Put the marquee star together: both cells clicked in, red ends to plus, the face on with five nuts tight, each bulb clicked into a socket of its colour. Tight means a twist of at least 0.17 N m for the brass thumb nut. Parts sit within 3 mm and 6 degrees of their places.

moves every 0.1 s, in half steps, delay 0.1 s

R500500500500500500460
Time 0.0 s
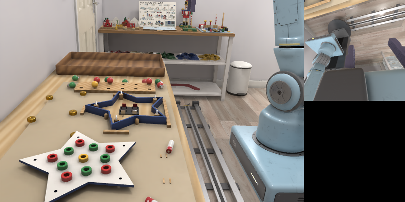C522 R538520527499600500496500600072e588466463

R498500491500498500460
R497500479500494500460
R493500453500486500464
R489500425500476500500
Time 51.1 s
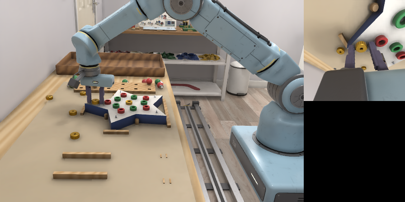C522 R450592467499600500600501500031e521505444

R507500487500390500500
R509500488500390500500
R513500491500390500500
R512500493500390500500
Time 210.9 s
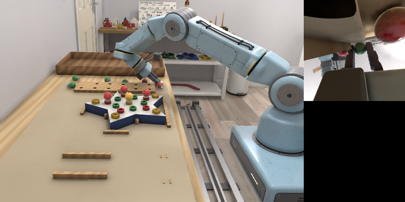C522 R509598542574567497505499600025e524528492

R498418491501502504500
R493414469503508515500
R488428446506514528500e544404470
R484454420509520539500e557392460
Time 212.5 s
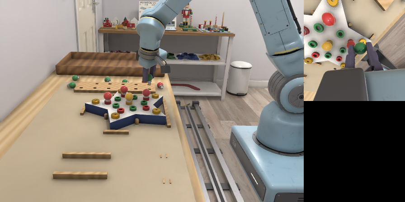C522 R496576481491595528566485574025e557474444

R488506448522518520500e496506431
R487520450522518518500e483516426
R492530465516514512500
R496532481
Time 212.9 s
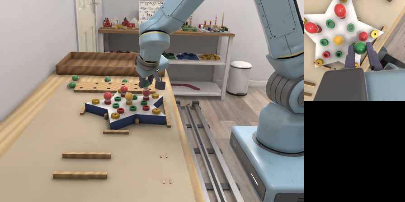C522 R493578470482588545577484562025e556475429

R500524498501502502500
hold
R500502500
R500500500
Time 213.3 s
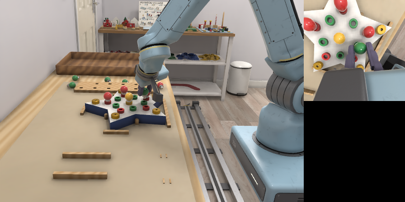C522 R493583467481586548579484559025e552478423

hold
R500502500
R500504500
R500508500
R500510500
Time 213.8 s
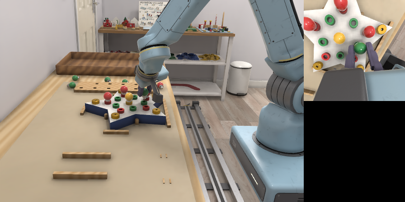C522 R492583467481586548579484559025e552478423

R500514500501502502500
R500514500
R500516500500500500500
R500516502
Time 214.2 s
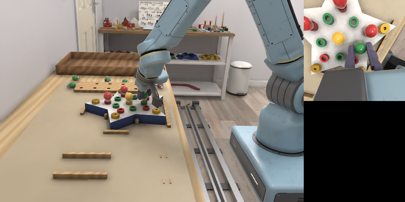C522 R492586467481585549580485558025e550480421

R500518500
R500518500
R500522500
R500522500
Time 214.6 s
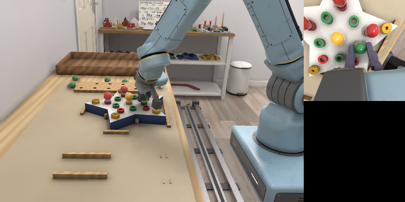C522 R492588467481585549580484558026e548481419

hold
hold
R500512500
R500502500496500499510
